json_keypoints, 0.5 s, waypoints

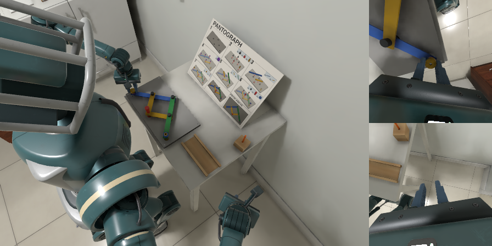R 344 -366 115, 46 20 -87, 42 -91 1, 24. L 284 327 52, 1 0 -100, -84 54 -1, 25. Base. Camera 119 -406 928, 26 43 -87, 82 -57 -4
{"right": {"points": [288.8, -390.9, 218.9, 334.3, -346.2, 114.9, 353.0, -386.6, 115.2]}, "left": {"points": [283.0, 327.0, 171.8, 265.1, 339.6, 51.7, 303.4, 315.1, 52.0]}, "base": [0.0, 0.0, 0.000]}

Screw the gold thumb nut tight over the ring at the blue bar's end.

{"right": {"points": [288.3, -390.9, 218.9, 333.8, -346.1, 114.9, 352.5, -386.4, 115.3]}, "left": {"points": [283.0, 327.0, 171.8, 260.0, 342.8, 51.6, 308.4, 311.9, 52.0]}, "base": [0.1, 0.2, 0.000]}
